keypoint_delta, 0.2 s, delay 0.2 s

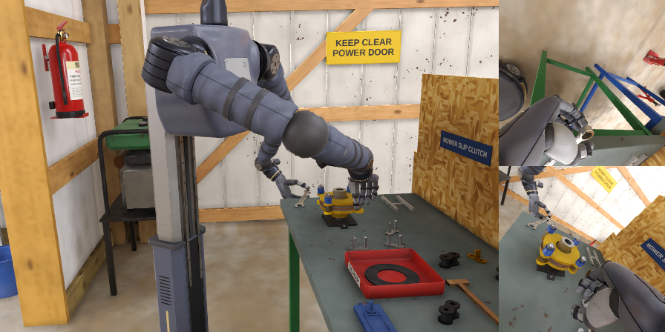R 311 426 1230, 7 98 20, 35 -21 91, 17, tips 15 31 125, 21 63 126, 4 63 125, -12 63 122, -28 65 110. L 225 551 1745, 91 8 -40, 5 -100 -7, 25, tips 15 -27 124, 21 -66 125, 4 -67 125, -12 -67 122, -27 -69 110. Base. Camera 553, -1 24 97, 100 3 0

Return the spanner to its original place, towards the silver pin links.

R500500500502499504499501496t500500500i500500500m500500500r500501500 L500497494508510517503510514t501500500i500500500m500500500r500500500l500499500 B500500500
